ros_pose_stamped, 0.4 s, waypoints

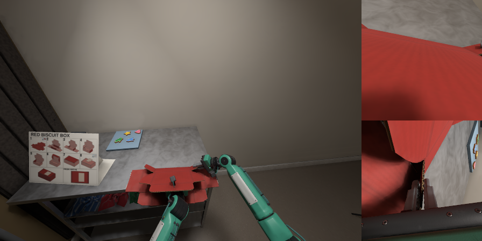R 626 -158 896, 37 72 -58, 29 51 81, 8. L 572 -29 877, 91 -2 -42, -2 -100 0, 108. Base. Camera 139 -12 1545, 85 -9 -52, -11 -99 0
right_pose: {position: {x: 0.6263, y: -0.1576, z: 0.8965}, orientation: {x: 0.220, y: 0.863, z: 0.444, w: 0.100}}
right_gripper: {position: 0.0078}
left_pose: {position: {x: 0.5719, y: -0.0290, z: 0.8766}, orientation: {x: 0.843, y: -0.009, z: 0.537, w: 0.006}}
left_gripper: {position: 0.1081}
base: {forward: 0.0000, left: 0.0000, turn_left: 0.000}

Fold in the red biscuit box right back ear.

right_pose: {position: {x: 0.6338, y: -0.1543, z: 0.9005}, orientation: {x: 0.284, y: 0.857, z: 0.429, w: -0.014}}
right_gripper: {position: 0.0000}
left_pose: {position: {x: 0.5715, y: -0.0264, z: 0.8575}, orientation: {x: 0.857, y: -0.016, z: 0.515, w: 0.004}}
base: {forward: -0.0003, left: 0.0002, turn_left: 0.000}
